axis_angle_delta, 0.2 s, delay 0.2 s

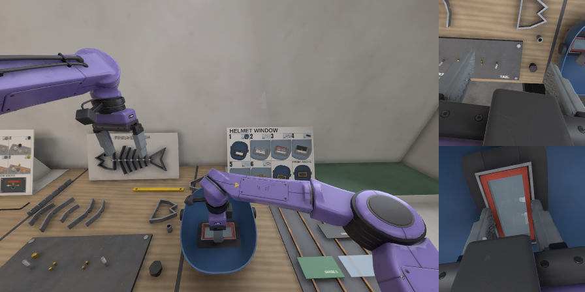R 449 47 17, 1 -2 -100, -99 -13 0, 50. L 485 324 294, 0 0 -100, 0 -100 0, 94. Base. Camera 141 10 512, 88 9 -47, 11 -99 0

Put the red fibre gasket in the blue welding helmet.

right position: 0.0 -0.1 -0.5; rotation: 0.95 0.31 -0.01 1.2; gripper: 4.4
left position: 0.0 0.0 0.0
base: 0.0 0.0 0.0
